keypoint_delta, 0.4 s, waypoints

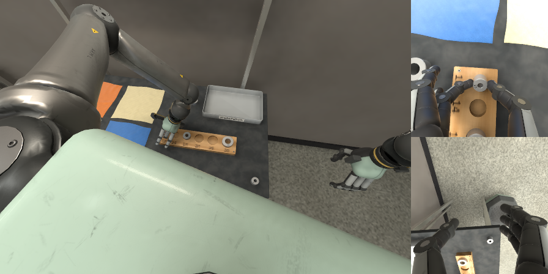R 473 541 129, -1 100 -1, -16 -1 -99, 77, tips 0 -48 145, 23 46 147, 0 47 147, -23 46 147. L -203 687 371, -45 89 5, 16 3 99, 22, tips 0 22 145, 23 -78 145, 0 -18 146, -23 -78 145. Base. Camera 733, 0 90 44, 100 0 0

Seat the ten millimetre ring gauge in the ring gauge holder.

R500500500499500495500500504t500500500i500500500m500500500r500500500 L476486502537516482542517511t500488496i500500500m500520492r500500500
